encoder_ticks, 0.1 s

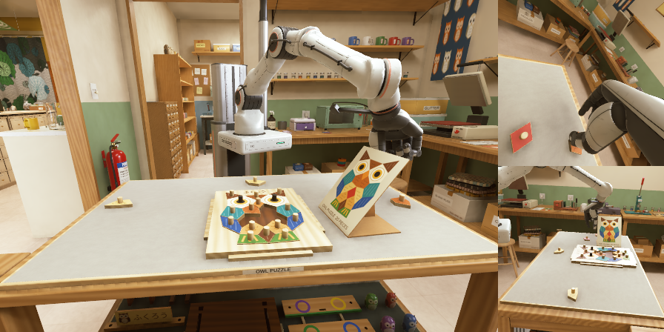R joints 3 53 64 14 88 -152, 730 98 904, 13 4 -99, -27 96 0, 26, tips 21 34 177, 21 100 179, 9 61 105, -14 57 94, -30 56 84. Torso joints 545. Base. Camera 1107 -564 1119, -85 45 -27, 48 88 -1
2082,2653,2771,2203,3047,318,26,21,34,177,21,100,179,9,61,105,-14,57,94,-30,56,84,545,0,0,2048

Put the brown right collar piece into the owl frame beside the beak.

2086,2724,2644,2184,3094,323,26,21,34,177,21,100,179,9,61,105,-14,57,94,-30,56,84,545,0,0,2048
